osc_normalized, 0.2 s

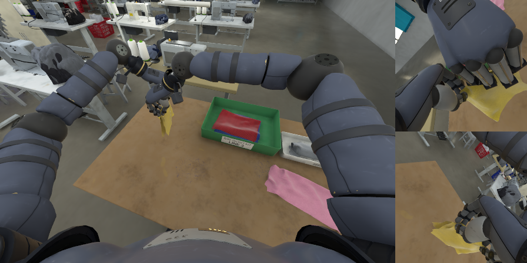R 511 147 248, 14 2 -99, -3 100 2, 0, tips 16 44 122, 22 58 125, 5 58 125, -13 54 122, -27 56 109. L 612 150 246, 14 -2 -99, -3 100 -2, 0, tips 16 -44 122, 21 -58 125, 4 -58 124, -13 -54 122, -27 -56 109. Base. Head 0 52. Camera 125 2 620, 61 0 -79, 0 -100 0

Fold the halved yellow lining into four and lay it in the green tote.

[0.002, -0.006, -0.002, 0.000, 0.000, 0.000, 1.00, 0.000, 0.000, 0.000, 0.000, 0.000, 0.000, 0.000, 0.000, 0.000, 0.000, 0.000, 0.000, 0.000, 0.000, 0.000, 0.001, -0.004, -0.001, 0.000, 0.000, 0.000, 1.00, 0.000, 0.000, 0.000, 0.000, 0.000, 0.000, 0.000, 0.000, 0.000, 0.000, 0.000, 0.000, 0.000, 0.000, 0.000, 0.000, 0.000, -0.111, 0.000, 0.000]
